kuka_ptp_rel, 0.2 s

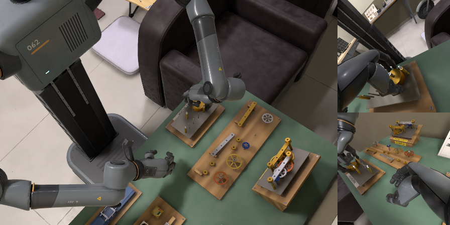R joints 30 46 -63 88 -91 29 -166, 440 20 63, -39 55 -74, 90 41 -16, 30, tips 17 23 123, 26 70 125, 6 70 125, -15 71 121. L joints 35 57 -55 95 96 -98 -127, 409 269 53, -4 -3 -100, 97 25 -5, 50, tips 17 -13 124, 27 -80 125, 6 -80 125, -13 -40 63. Torso joints 807. Base. Camera 793 -230 1158, -35 32 -88, 75 66 -7

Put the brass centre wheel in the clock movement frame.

R: GRIP(30.2)
L: GRIP(50.3)
L: SET_ring({ring_x 0.1, ring_y 0.0, ring_z 1.1})
